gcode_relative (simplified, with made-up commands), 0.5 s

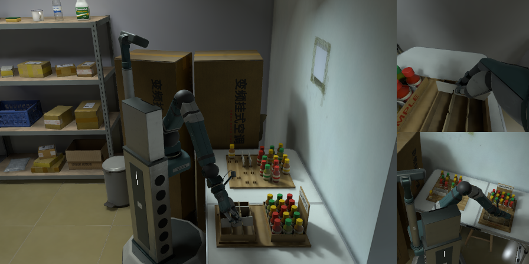R -15 -610 98, 41 -45 -79, -77 -64 -4, 0, tips 15 39 125, 21 50 125, 4 54 125. Base. Camera -917 -1459 1063, 58 71 -41, 77 -64 -2

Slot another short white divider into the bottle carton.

G91 G1 X-1.2 Y0.5 Z-4.9
